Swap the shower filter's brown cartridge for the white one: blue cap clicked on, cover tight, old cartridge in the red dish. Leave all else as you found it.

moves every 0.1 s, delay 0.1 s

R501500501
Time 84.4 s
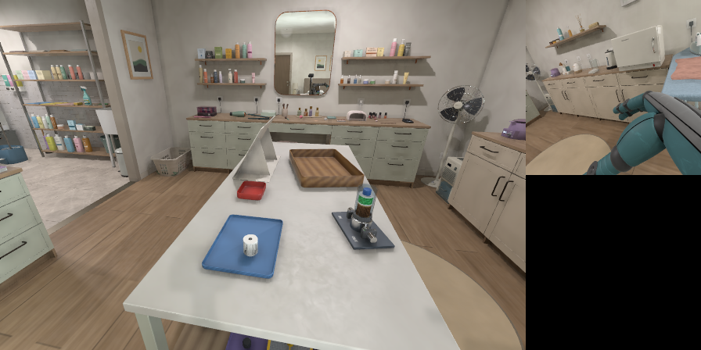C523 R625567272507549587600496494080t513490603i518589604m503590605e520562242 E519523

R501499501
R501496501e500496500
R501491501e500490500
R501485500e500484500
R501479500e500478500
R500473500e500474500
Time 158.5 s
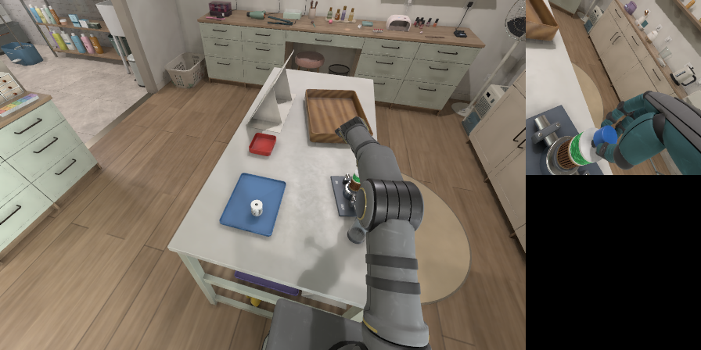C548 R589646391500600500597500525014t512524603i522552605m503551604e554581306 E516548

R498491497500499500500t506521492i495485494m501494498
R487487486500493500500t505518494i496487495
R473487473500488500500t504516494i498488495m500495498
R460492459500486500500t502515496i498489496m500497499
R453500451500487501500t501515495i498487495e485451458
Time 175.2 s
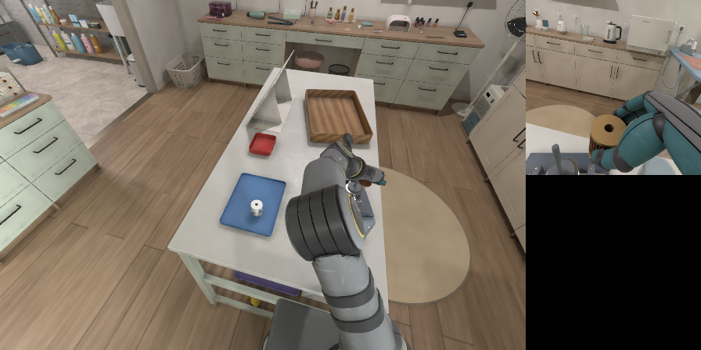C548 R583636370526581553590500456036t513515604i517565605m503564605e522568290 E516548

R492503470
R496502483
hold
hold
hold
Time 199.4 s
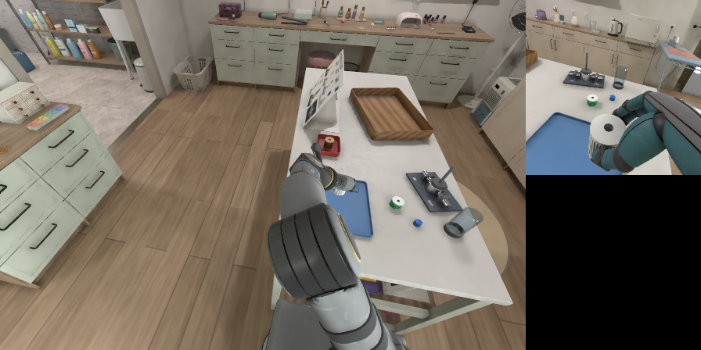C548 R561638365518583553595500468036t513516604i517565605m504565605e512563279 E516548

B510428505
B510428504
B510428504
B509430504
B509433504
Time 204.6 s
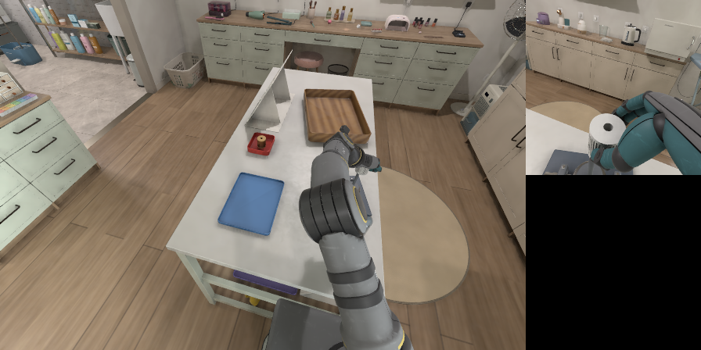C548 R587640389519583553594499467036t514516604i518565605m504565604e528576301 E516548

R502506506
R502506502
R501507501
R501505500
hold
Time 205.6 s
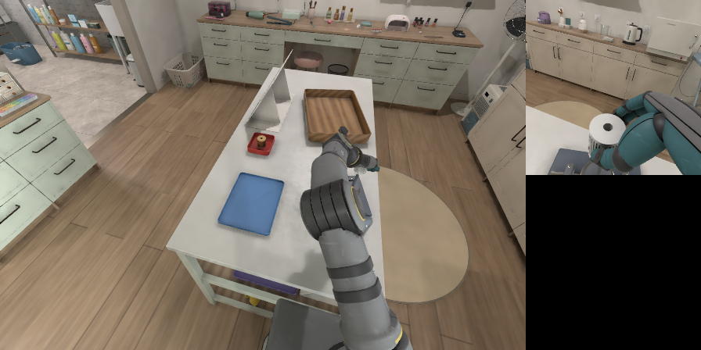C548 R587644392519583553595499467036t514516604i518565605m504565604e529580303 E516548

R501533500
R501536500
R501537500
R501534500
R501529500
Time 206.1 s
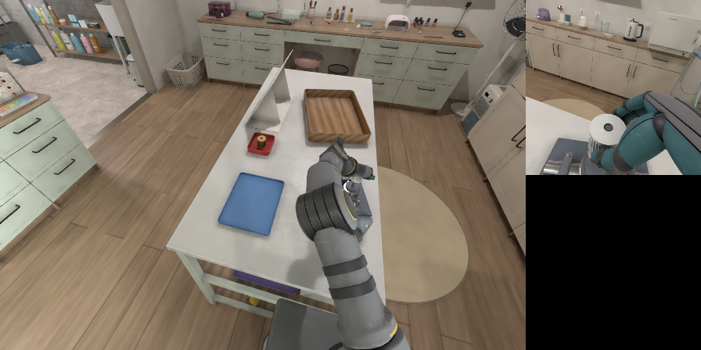C548 R587655392519583553595499467036t513516604i518565605m504564604e529586306 E516548

R501522500
R501516500
R502510500
hold
R501502500
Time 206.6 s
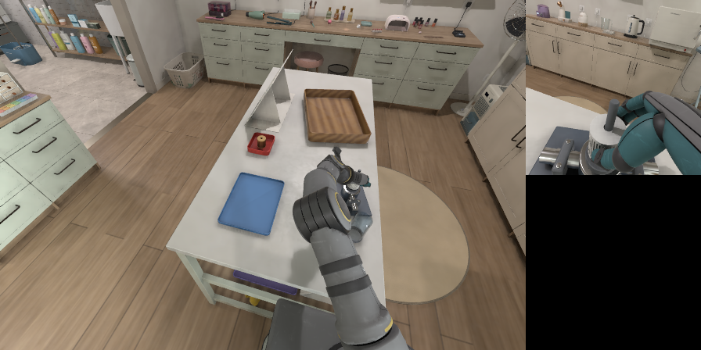C548 R587664392519583553594499467036t513516604i518565605m504564604e528592308 E516548

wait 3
Rt501515497i499489498m500495499
Rt500505500i500496500m500498500
Rt500499500i500501500m500501500
Rt500499500
R501500500t500499500i500502500m500502500
Rt500498500i500502500m500503500
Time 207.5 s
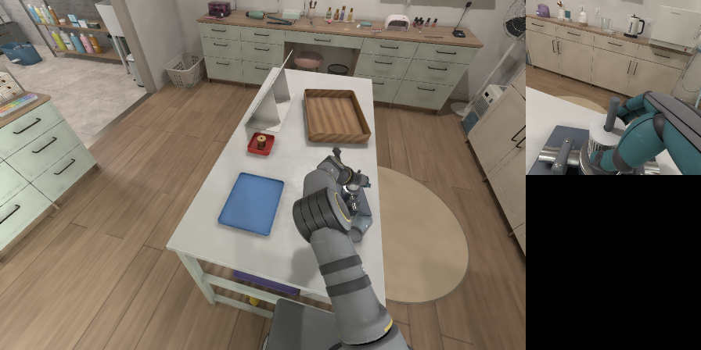C548 R587665392519583553595499467040t513513604i518566605m504566605e528592308 E516548

Rt500497500i500504500m500504500
Ri500503500m500502500
Rt500497500i500501500
hold
R501499499t500497500i500502500m500502501
R499494496t500497500m500503501
R498488492
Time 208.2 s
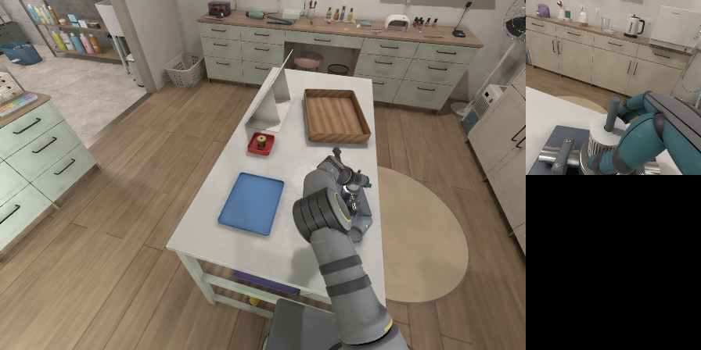C548 R587665392519583553595499467047t513509605i518569605m503569605e528592308 E516548

R496481488
R493478484t500498500i500502500m500502500
R481482480500497500500t500497500i500503500m500503500
R467490476500495501500
R453502476500494501500
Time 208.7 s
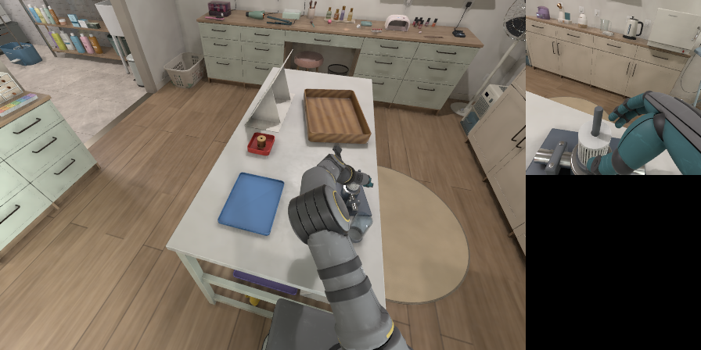C548 R585659387519583553595499468054t513506605i518573605m503573606e524585304 E516548

R445511476500494500500
R441519478499495500500
R439523479499495500500e469503479
R439525480499495500500
R440525481499494500500
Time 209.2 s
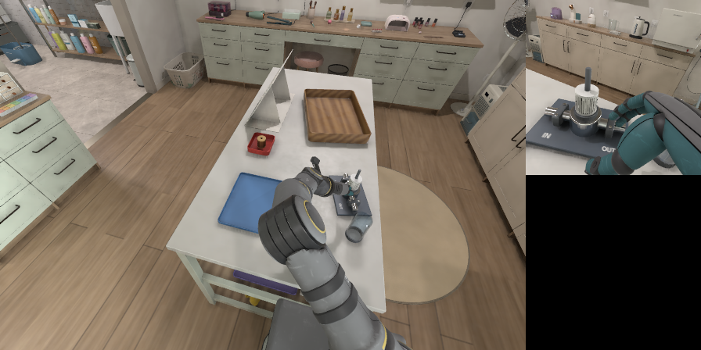C548 R564662378514583554597499476057t513505605i518574605m503574606e511582295 E516548

R445523482499494500500
R452520484500495501500
R467514489500497501500
hold
hold
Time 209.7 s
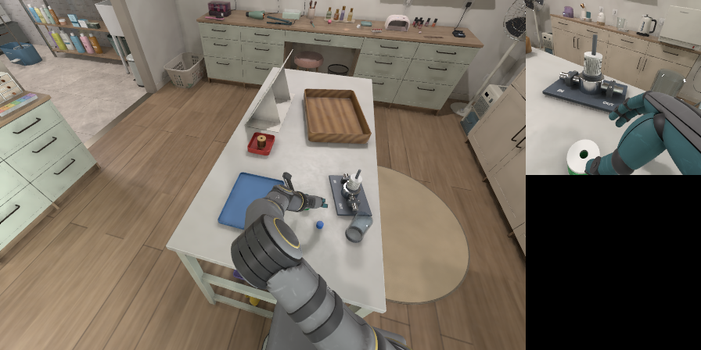C548 R543671372510583555598500483057t513505605i518574605m503574606e502585288 E516548

hold
hold
hold
R502507505t500503500i499497500m500497500
R503514511t500504500m500499500
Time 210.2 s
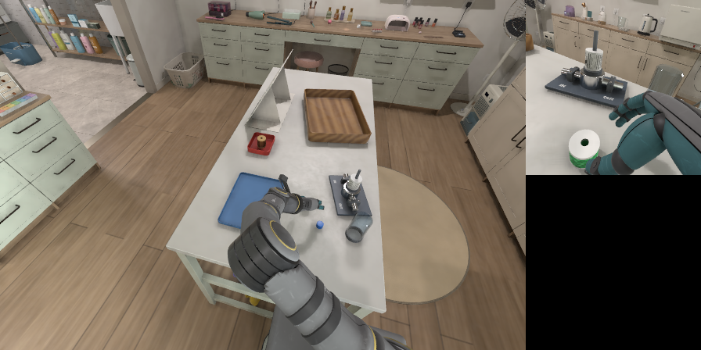C548 R541672371510583555599500483057t513505605i518574605m503574606e501585287 E516548

R504522516t500510500i499493500m500497499
R504526518t500504500i500496500m500496500
R504524516t500507500i500492500m500490500
R503519513t500510500i500489500m500488500
Rt500504500i500495500m500494500
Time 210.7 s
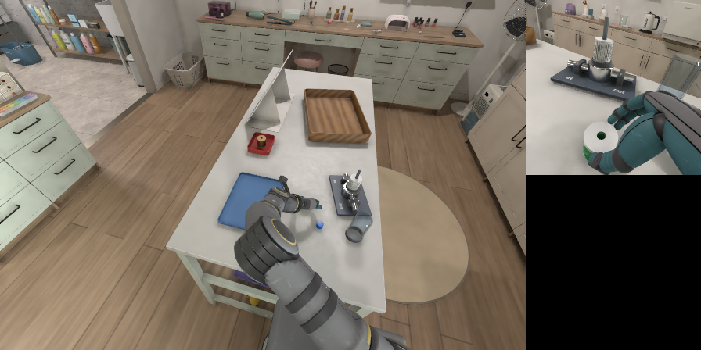C548 R542680377510583555598500483041t513513605i517566605m503566605e503593293 E516548

Rt500506499i500497499m500501499
Rt501514497i500493498m500501499
Rt501520496i500488498m500498499
hold
Rt501520495i499484497m500493499
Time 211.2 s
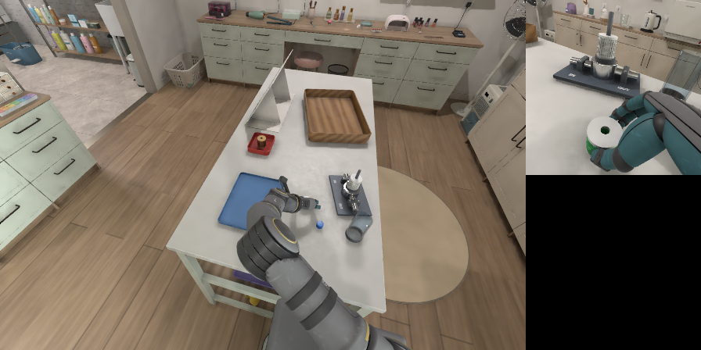C548 R542682379510583555599500483036t513516604i518565605m503564605e503596295 E516548

hold
R501501500
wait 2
R501495500
R502487500
R505470501500502500500
R510454502500503500500
R519445503500505500500
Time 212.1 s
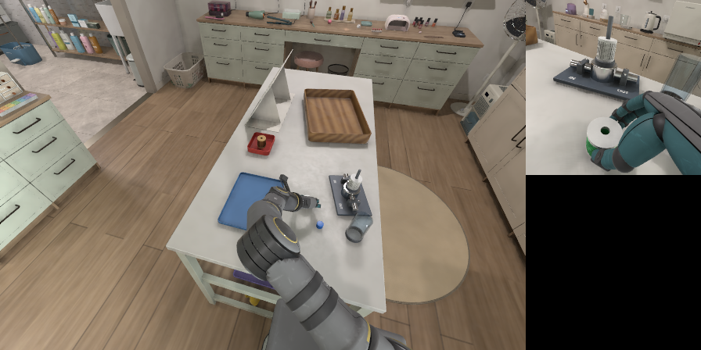C548 R543679379510583555598500483035t513516604i517565605m503563605e504593294 E516548

R529443505500505500500
R541447507500506500500
R550453508500506500500
R556459510500506500500
R560463510500505500500
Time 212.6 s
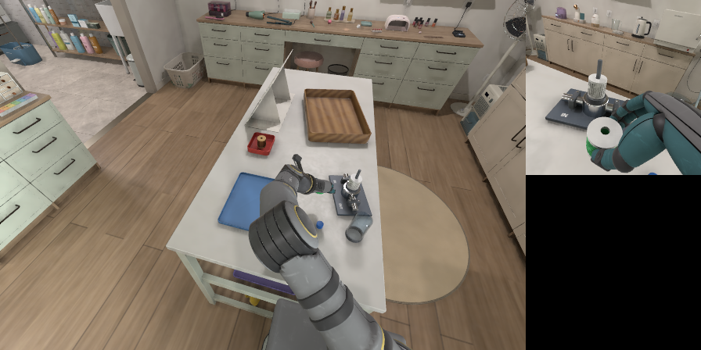C548 R554658381514583554597500476035t513516604i517565605m503563605e510581293 E516548

R562467510500505500500
R563469510500505500500
R558471510500505500500
R551475508
R535482506
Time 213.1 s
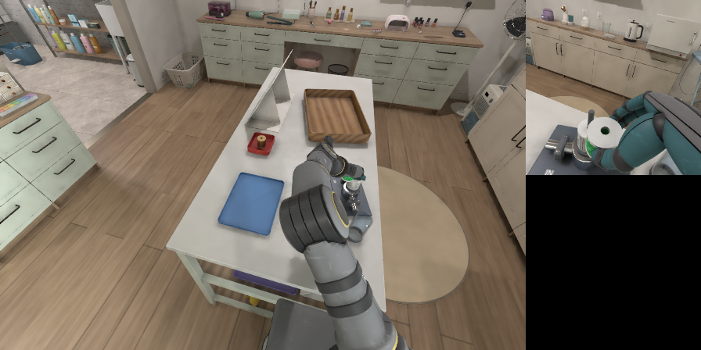C548 R577645385517583552595500469035t513516604i517565605m503563605e522576298 E516548

R520490503
R509495501501501500500
hold
hold
hold
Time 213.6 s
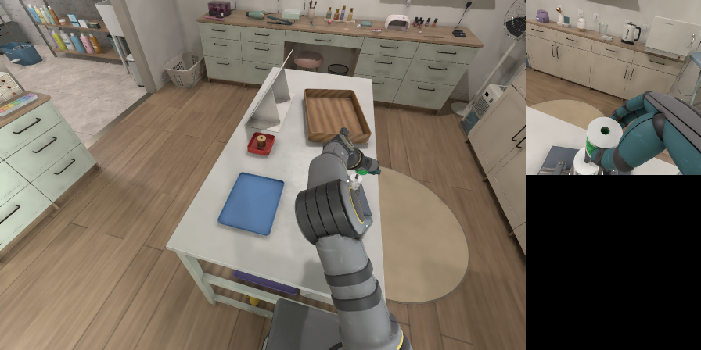C548 R586641386518583552594500467035t513516604i517565605m503563605e527576299 E516548

R501501504
R502503508
R503504512
R504504513
R503505510
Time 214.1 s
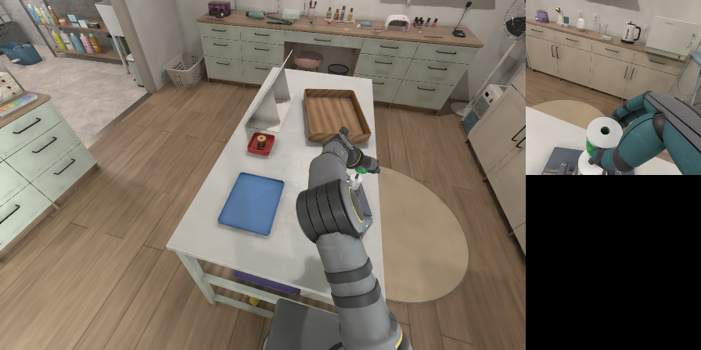C548 R586642389519583552594500467035t513516604i517565605m503563605e527577301 E516548

R502505506
R502506502
R501506501
R501505500
hold
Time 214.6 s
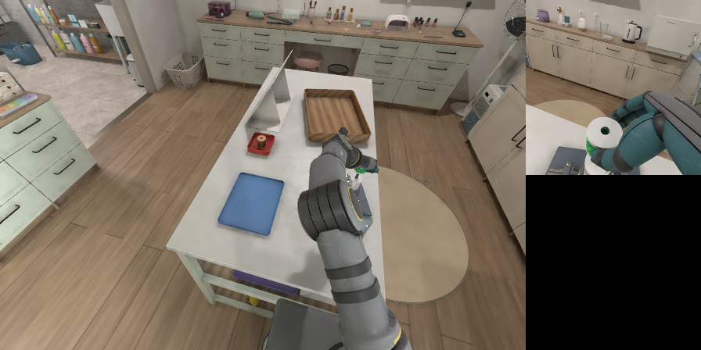C548 R587644391518583553594500467035t513516604i517565605m503563605e528580303 E516548

hold
hold
hold
R501508500
R501516500
R501522500
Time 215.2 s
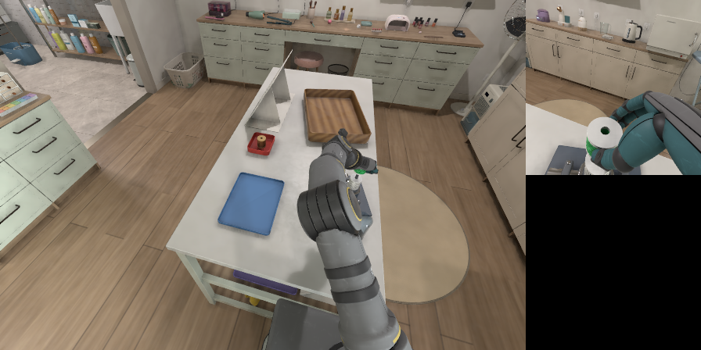C548 R587646391518583553594500467035t513516604i517565605m503563605e528581303 E516548

R501524499
R501521499
R501516499
R501510499
hold
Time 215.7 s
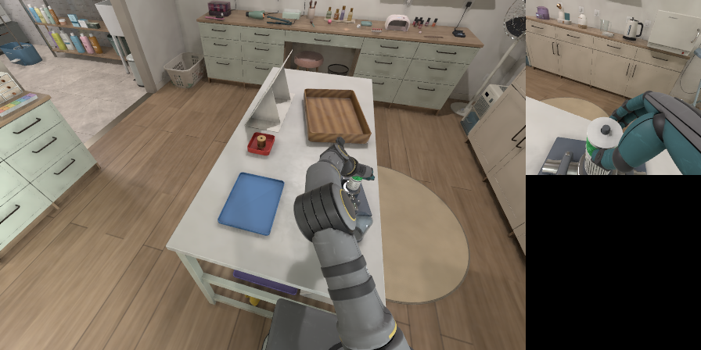C548 R587654391518583553594500467035t513516604i517565605m503563605e528585305 E516548

R500502500
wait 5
Rt501510498i500492499m500497499
Rt499500500i500499500m500499500
Rt500499500i500501500m500501500
Rt500499500i500502500m500502500
Rt500499500i500502500m500503500
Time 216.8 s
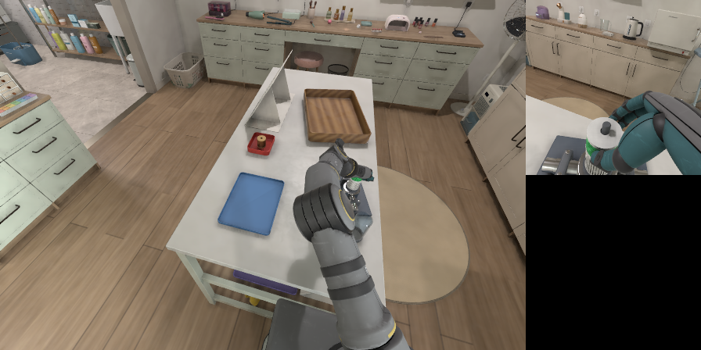C548 R587655391518583553594500467039t512513604i518566605m503564605e527586306 E516548

Rt500498500i500503500m500503500
Rt500496500i500504500m500503500
Ri500502500
Rm500502500
Ri500499500
R500496498t500497500i500502500m500504500
R499491494
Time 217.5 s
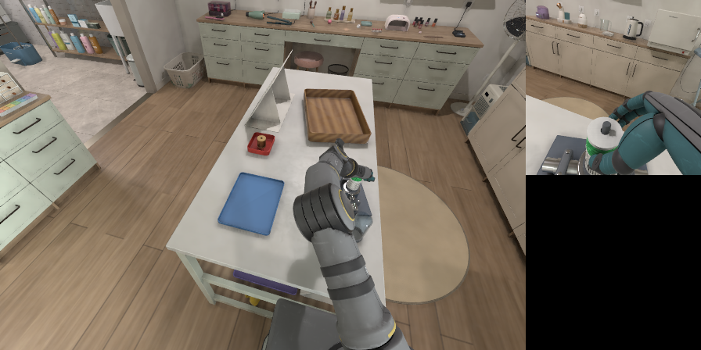C548 R587655391518583553594500467047t512509604i518569605m503569605e528586306 E516548

R498484490e499482491
R496478487e497477487
R492479481496495501500t500506500i500495500m501495500e498471482
R485484475489485503500e500464477
R477495468483478504500i500495500
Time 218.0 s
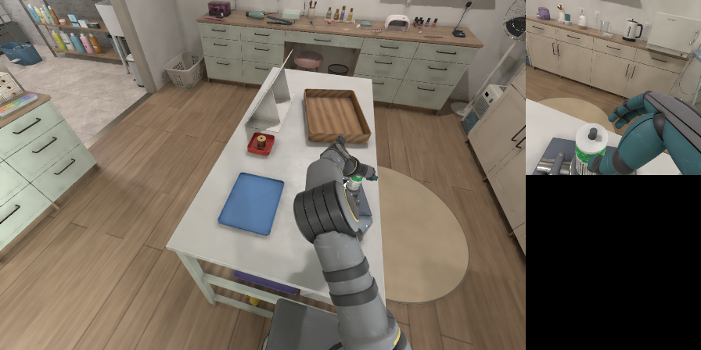C548 R585649386517584552595500469047t512509604i518569605m503570605e527579302 E516548

R469506462482476504500t500502500i500499500m500499500
R463516459483477502500t501508499i500495499m500498499
R459522458484479501500t500501500i500498500m500499500
R458527459485480500500t501509499i500493499m500496500
R459531460484480500500t500498501i500501501m500499501
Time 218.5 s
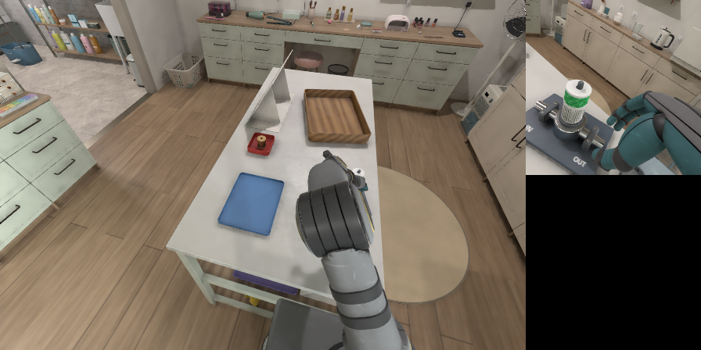C548 R571653371501594534600499499036t513516604i518564605m504566605e525567291 E516548

R461535462483478499500i500501500
R464541465481475497500
R470545472481474496500
R478546480481474495500
R487539488485479495500
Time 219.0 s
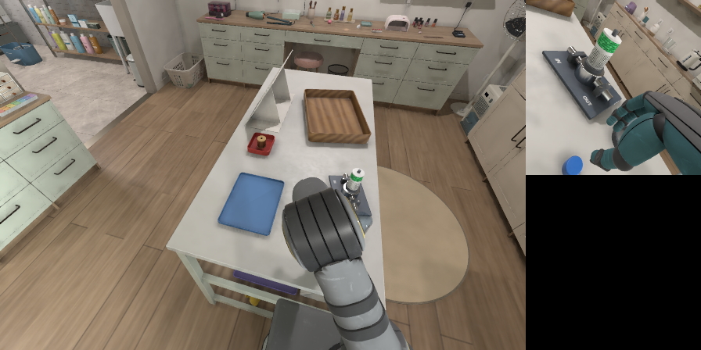C548 R557668357497599511595499531037t513515605i518564605m504565605e520566287 E516548

R494525494490486497500
hold
hold
hold
hold
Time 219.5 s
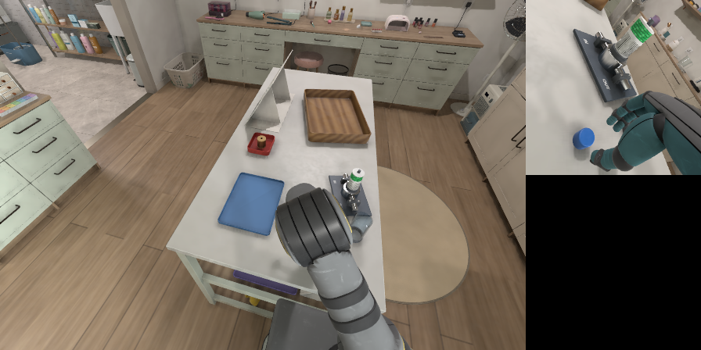C548 R554676354500600499589500546037t513515605i518564605m504565605e518570290 E516548

R498504505t500501500i500499501m500498500
R495509509501500500500t500503500i500498501m500497500
R495515509t500505499i500498500m500498500
R496519507t501514497i500492498m500496499
R498519504t500505500i500493500m500495500
R499515502t500503500i500495500m500490500
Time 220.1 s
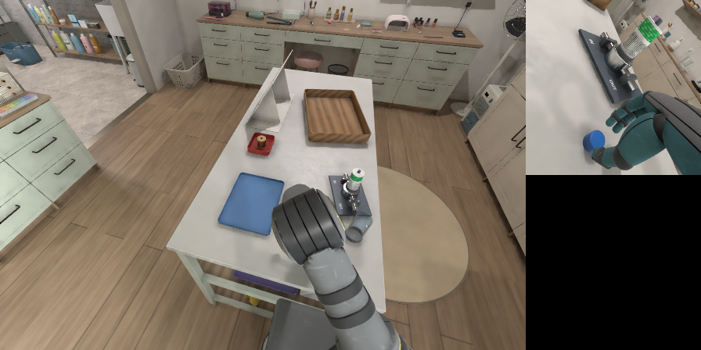C548 R553680357500600500589500545029t513520604i518561605m504562605e517574293 E516548

R500510500t499497501i500497500m500496500
R501505500t500497500i500501500m500495500
Rt500507498i500495499m500499499
Rt502518495i499488497m500495498
Rt503528489i499482493m500492496
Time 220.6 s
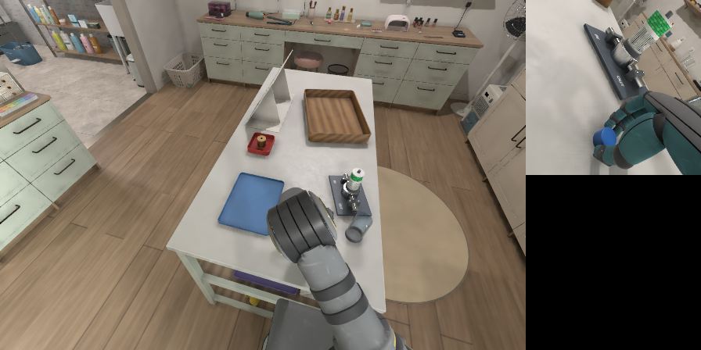C548 R552684357500600500589500546021t513522604i518556605m504555605e516577295 E516548

Rt502523491i499484494
Rt501517495i500487496m500493498
hold
Rt501517494
hold
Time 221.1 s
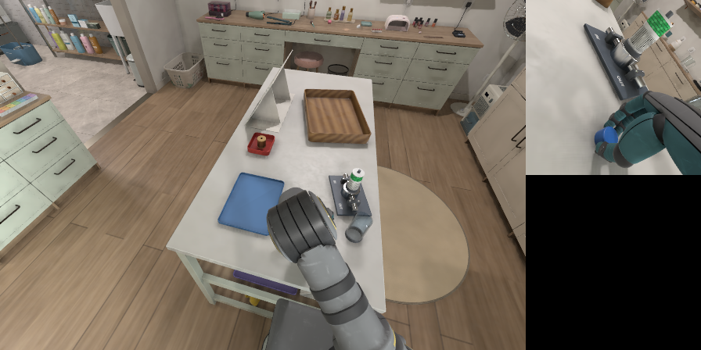C548 R552684357500600500589500546016t513525604i518554605m503554605e516577295 E516548

hold
R501494500
R501485500
R501467500500502500500
R501450499500503500500
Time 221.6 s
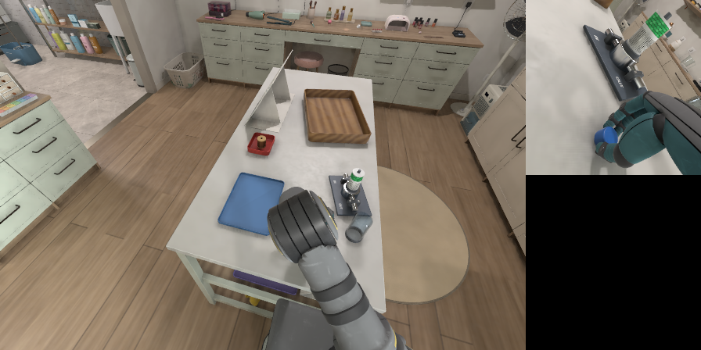C548 R552683357500600500589500546016t513525604i518554605m503554605e516576294 E516548

R501437500500504500500e524459474
R503430501500505500500t502519493i499487495m501493497e528460472
R510428507499505500500t502522492i499485495m501492497e529466475
R518430514499506500500t503525490i499484494m501491496
R530441525499506500500t503526489i498483493m500490496
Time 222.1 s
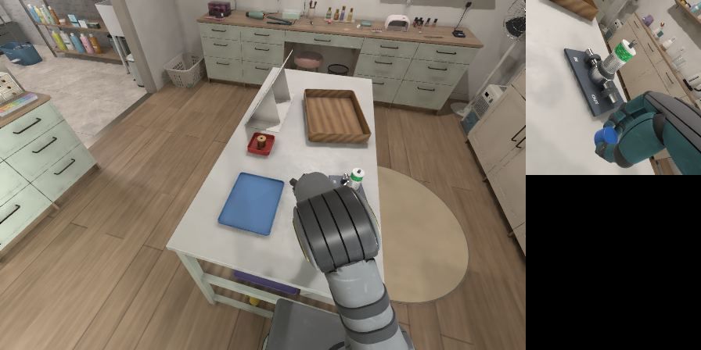C548 R553660358500600501591499541016t513525604i518553605m504554605e524562285 E516548

R540453534500506500500
R549469542500506500500t503523491i498485494m500491496
R554482546500505500500t502518494i500488496m500494497
R557493548500505500500t502520492i500486495m501493497
R557498549t502524491i500484494m501492497
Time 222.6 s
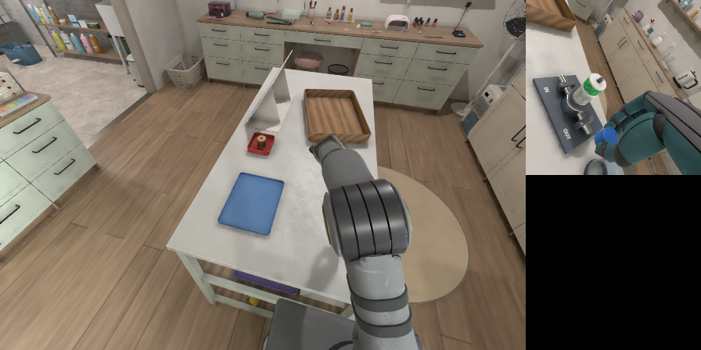C548 R568642371500600500594500533016t513525604i517554605m503554605e533562289 E516548

R554503546501504500500t503526489i500483493m501491496
R547506540501504500500
R533506528501504500500i499483493
hold
hold
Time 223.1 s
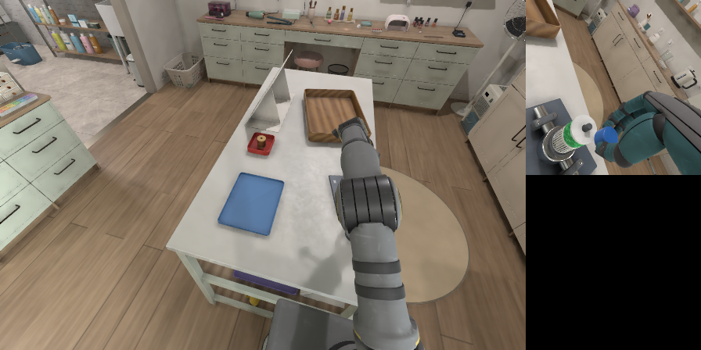C548 R587643388500600499596500528015t513525604i519553605m504554605e543577304 E516548

Rt502523491i498486495m500492497
Rt501518494i498489496m500494498
hold
R501500500t502518494
R500501502
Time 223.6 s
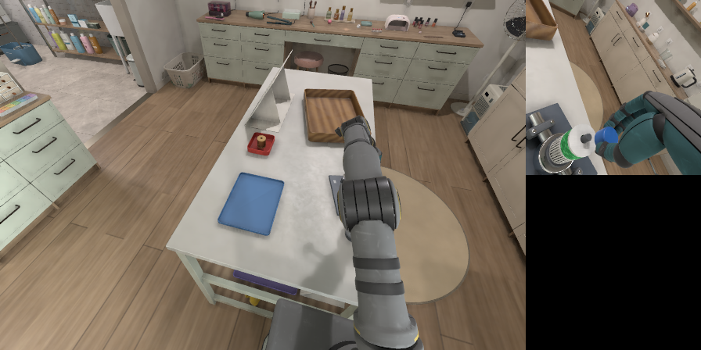C548 R588643389500600500596500527016t513525604i517554605m504554605e544579305 E516548

R498503505
R497504508
R497505509
R498506507
R499507504
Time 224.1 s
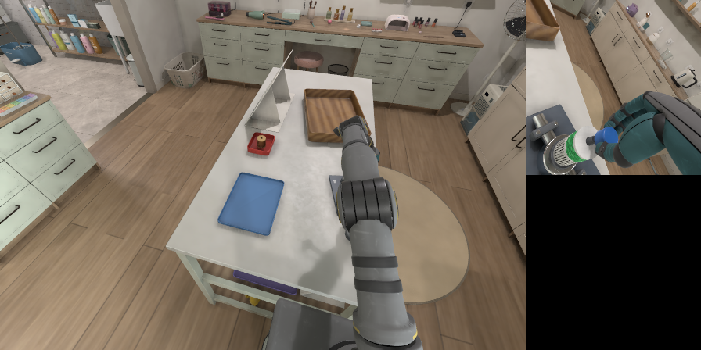C548 R588644391500600500596500527016t513525604i517554605m504554605e545582307 E516548

R500507501
R500507500
hold
R501503500
hold
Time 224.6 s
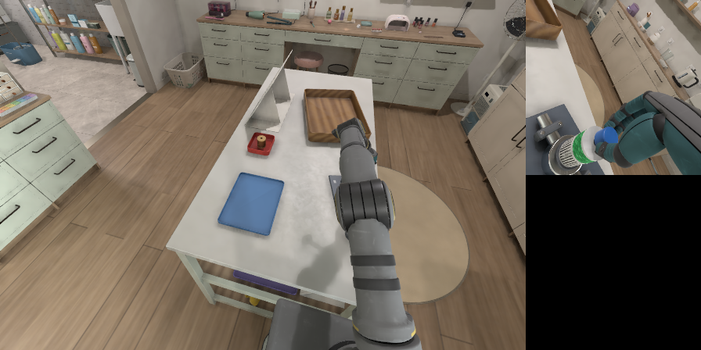C548 R587647392500600500596500527016t513525604i517554605m504554605e545584308 E516548

hold
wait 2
R501502499
R501504499
R501506499
R501507500
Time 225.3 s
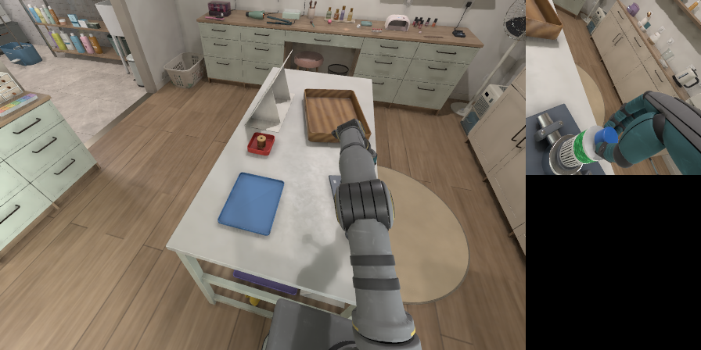C548 R587648392500600500596500527016t513525604i517554605m504554605e545584308 E516548

R501508500
R501507500
R501507500t501521492i500487495m500493497
Rt502524491i500485495m500492497
Rt502526489i499483494
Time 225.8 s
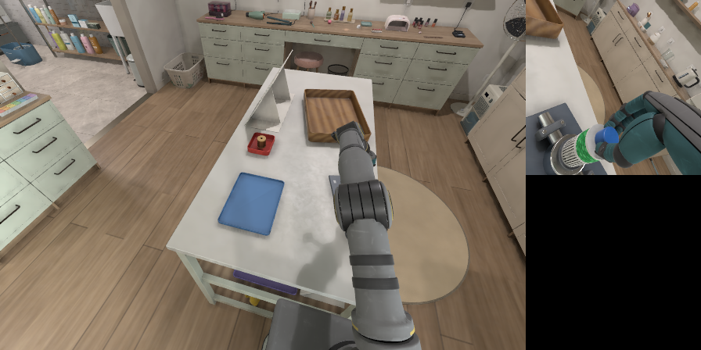C548 R587650393500600501596499527016t513525604i517553605m504553604e545585309 E516548

Ri499484494
hold
R501505499m501492497
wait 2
R501503500
R501501500
R501498500
R501497500
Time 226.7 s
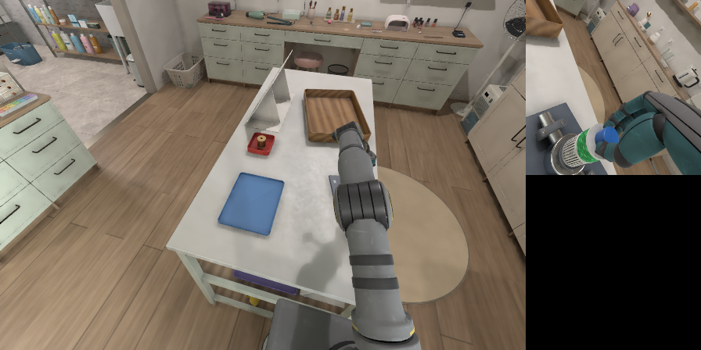C548 R587650393501600500596499527015t513525604i518553605m504553604e545585309 E516548

R501496500
Rt502523491i499486494m500493497
Rt501519493i499488496m500494498
Rt501522492i499486495m500493498
Rt502525490i498485494m500492497
Rt502527489i498483493m500491496
R501499499
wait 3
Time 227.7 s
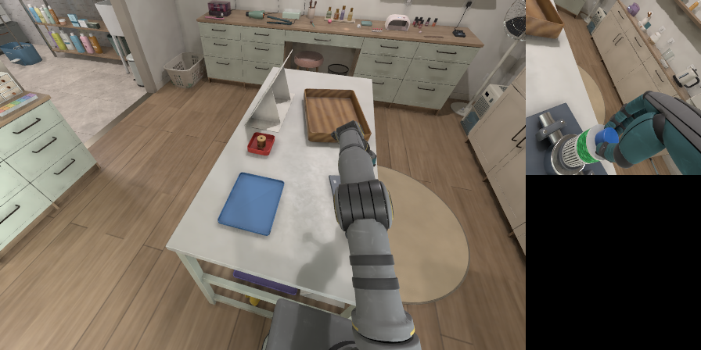C548 R587649392500600500596500527016t512525604i516553605m503553605e545584308 E516548

R501499499
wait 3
Rt503525490i501484494m501492497
Rt501513497i501492498m501496499
Rt500499500i499500500m499500500
Ri499501500m500501500
Rt500499500i499502500m500502500
Rt500499500i499502500m500502500
Rt500498500i499503500m500504500
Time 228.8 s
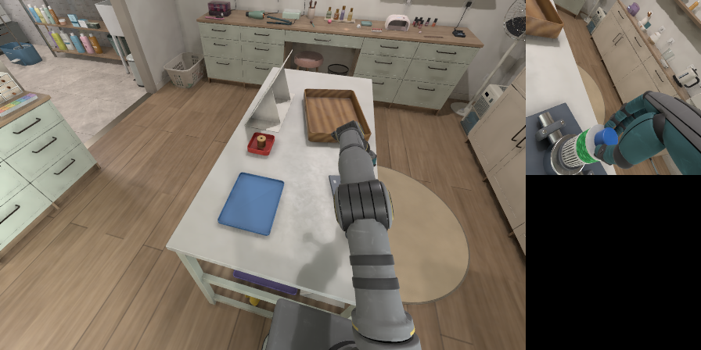C548 R587649392500600500596500527021t512522604i517555605m503555605e545585308 E516548

Rt500496500i500505500m500504500
hold
Ri501502500
Rt501500500i501500500
R500493500t501497500i501503500m501504500
R501484499t501500500i501500500m501501500
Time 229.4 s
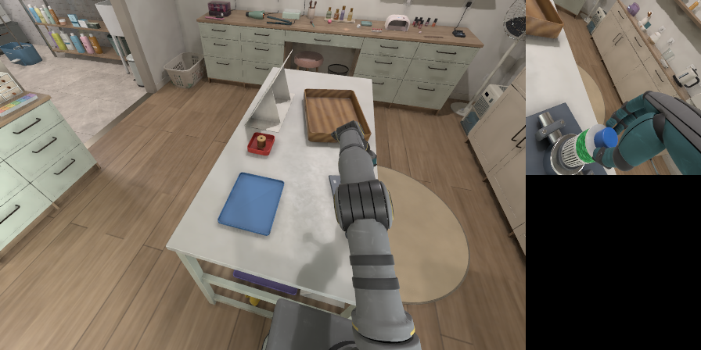C548 R587649392500600500596500527029t512518604i517560605m503559605e545584308 E516548

R501478497500491500500t500494500i500506500m500506500
R501479494500479500500t500490500i500510500m500510500
R500484486500466500500t500485500i500515500m500515500
R499490475500458500500t500482500i500517500m500517500
R497495462500455501500t500487500
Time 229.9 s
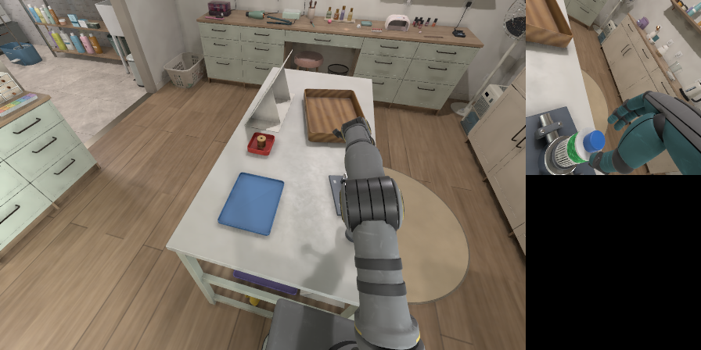C548 R588643391500600500590500543048t513509605i518570605m503570605e545576304 E516548

R496500450500454501500m500507500
R495504442500455501500
R494507437500457500500
R495509439500459500500
R495510445500462499500
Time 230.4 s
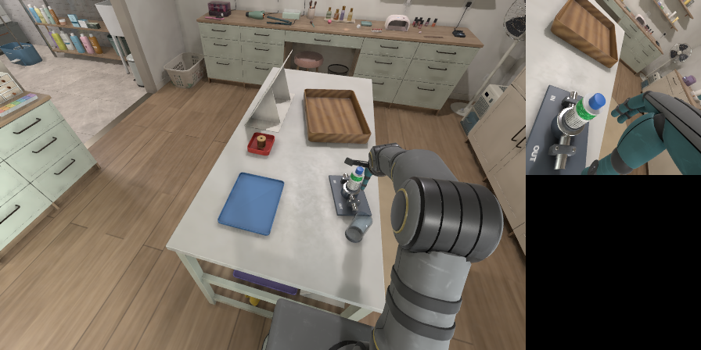C548 R586643373499600500550501587073t513496605i517582605m503582605e555557285 E516548

R497510452500463500500e545492455
R497512458500461500500e549502460
R498513464501458501500e555511464
R499512474501458501500e556518471
R500510484502461502500e550522480
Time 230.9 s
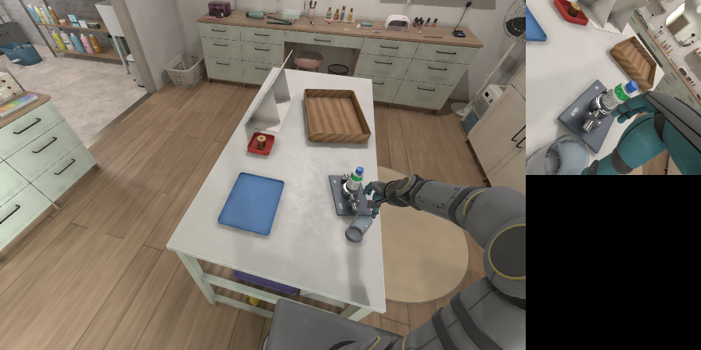C548 R584649354501600498500502600074t513496605i517582605m503582605e572554268 E516548

R500506492502472502500e536519488
Re521513494
R501501499
hold
hold
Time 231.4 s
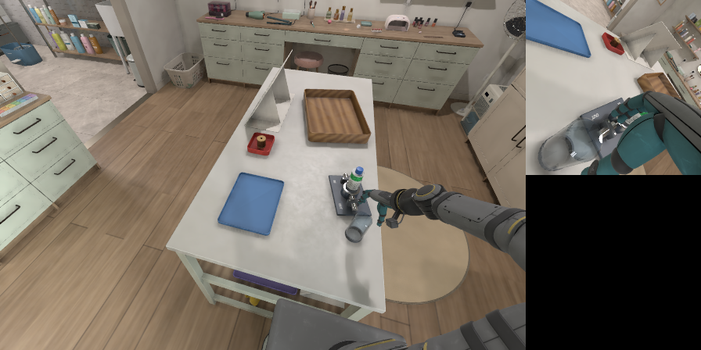C548 R584652349500600501465499594074t513496605i517582605m503582605e585560263 E516548

hold
R494507499499500500500t500502500i500498500m500498500
R489515497t500503501m500499500
R489525497t500510501i500494501m500497500
R493531498t500504500i500496500m500496500
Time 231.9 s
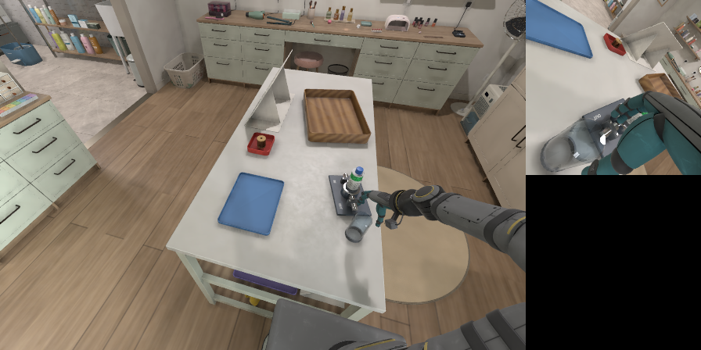C548 R583653349500600500464500593071t513497605i517581605m503581605e586560263 E516548

R497529499t500508499i500492500m500491500
R498524499t500507499i500491499m500488500
R499515500t500509500i500490500m500489500
Rt500503500i500499500m500501500
Rt500513500i500495501m500501500
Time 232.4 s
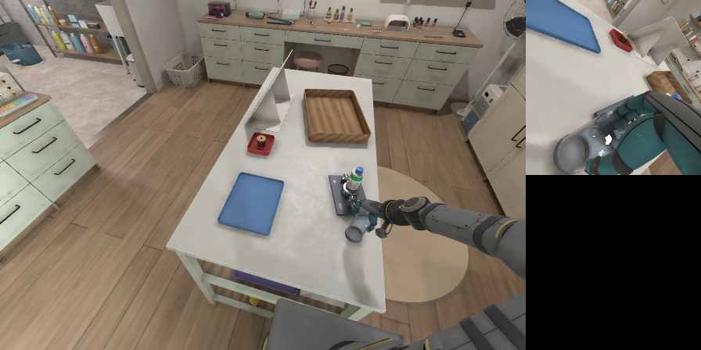C548 R581663349500600500464500593053t513505605i517572605m503571605e590565266 E516548

Rt501522498i500490500m500498499
Rt501521498m500495499
Rt501522497i500485498m500491499
hold
Ri499485498
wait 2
R501495500
R501487500
